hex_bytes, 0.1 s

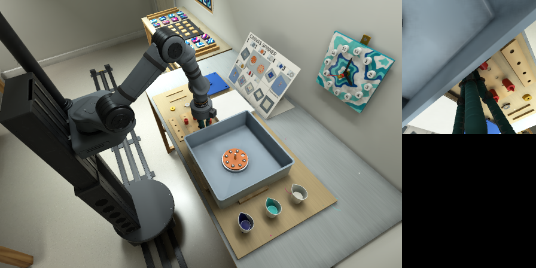R -61 888 743, 0 100 0, -90 0 -44, 20. Base. Camera 1737, -7 77 63, 100 9 0

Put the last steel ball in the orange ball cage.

800800800800800800CC7800800800
